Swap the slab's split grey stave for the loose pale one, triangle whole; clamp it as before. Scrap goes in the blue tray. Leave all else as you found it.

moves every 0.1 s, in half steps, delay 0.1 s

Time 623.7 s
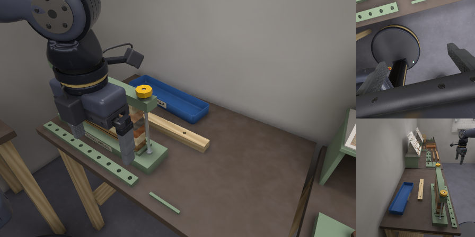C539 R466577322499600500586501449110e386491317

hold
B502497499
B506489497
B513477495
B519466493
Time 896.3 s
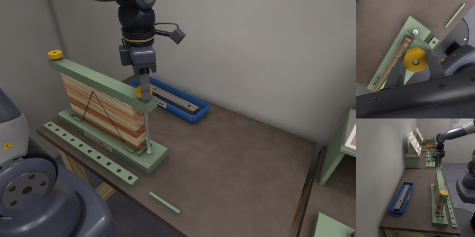C539 R478580372500600500526500404038e430488311

R500498500501516498500
R500498500501514498500
R500498500501514498500
R500498500501516498500
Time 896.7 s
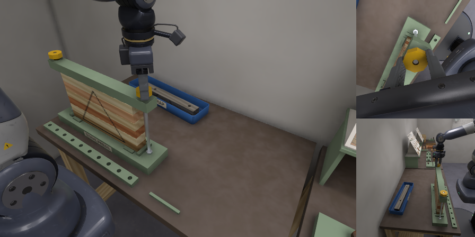C539 R478580372500600500516500401038e430488311

R500498500501516498500
R500498500501516498500
R500498500501516498500
R500498500501514498500
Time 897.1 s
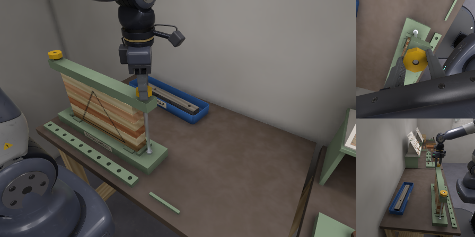C539 R478580372500600500506500400038e430488311

R500498500501514498500
R500498500500518500500
R500498500500526500500
R500498500501534498500
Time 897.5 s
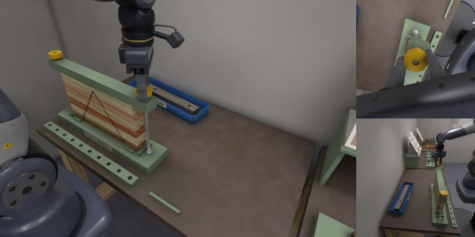C539 R478580372500600499496499400038e430488311

R500500500500494500500
hold
hold
hold
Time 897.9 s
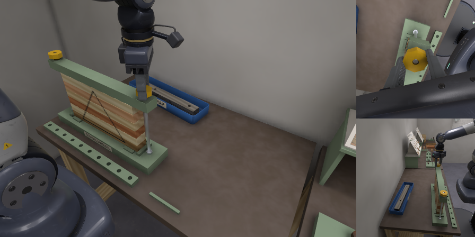C539 R478580372500600499498499400038e430488311

hold
R500500500502498501520
hold
R501500498
hold
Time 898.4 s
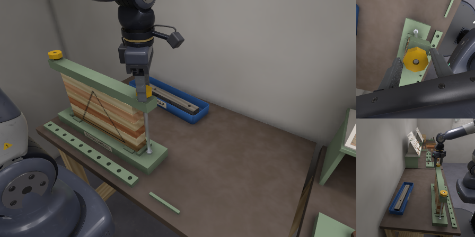C539 R478580372500600500499500400058e430488311

hold
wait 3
R501470498
R502438494
R508424476
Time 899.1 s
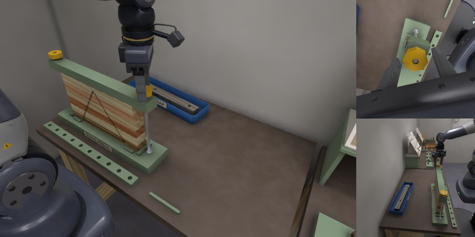C539 R478575372500600500499500400058e428488309

R519426452500502500522
R529444422
R533464402
R528478413
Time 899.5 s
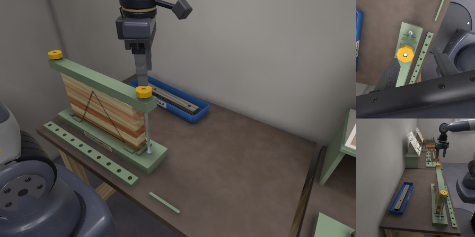C539 R482562362500600501499501400067e423489303

R522486434
R512494467
R506500489
hold
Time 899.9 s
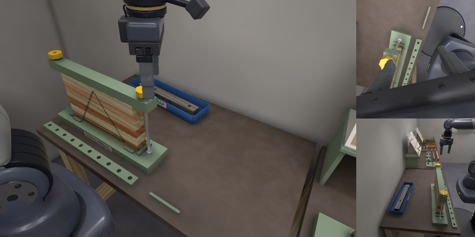C539 R486559348499600501499501400080e416490302

hold
R500500500
hold
hold
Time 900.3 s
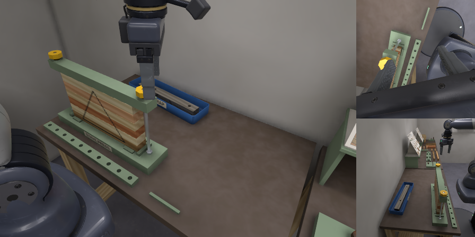C539 R486559347500600500499500400080e416490302

hold
hold
hold
hold
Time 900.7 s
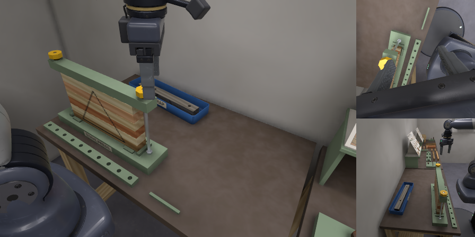C539 R486559347500600500499500400080e416490302

done
